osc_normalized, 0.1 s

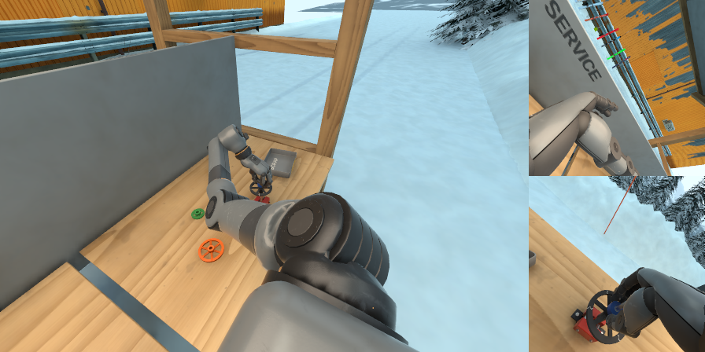R 398 -615 141, 0 1 -100, -100 -6 0, 21, tips 17 28 123, 25 66 124, 6 66 124, -13 41 64. L 533 319 628, 31 -95 9, -92 -27 30, 96, tips 17 13 122, 29 -106 123, 6 -107 125, -18 -107 121. Base. Head -62 41. Camera 91 -75 706, 36 -67 -65, -88 -47 0

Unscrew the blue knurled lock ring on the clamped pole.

[0.007, -0.001, -0.003, 0.005, -0.001, 0.319, 0.89, -0.004, 0.011, -0.003, 0.000, -0.012, -0.007, 0.000, -0.013, -0.008, 0.000, 0.000, -0.010, 0.000, 0.000, 0.000, 0.000, 0.000, 0.000, -1.00, 0.000, 0.000, 0.000, 0.000, 0.000, 0.000, 0.000, 0.000, 0.000, 0.000, 0.000, 0.000, 0.000, 0.000, 0.000, 0.000, 0.000]
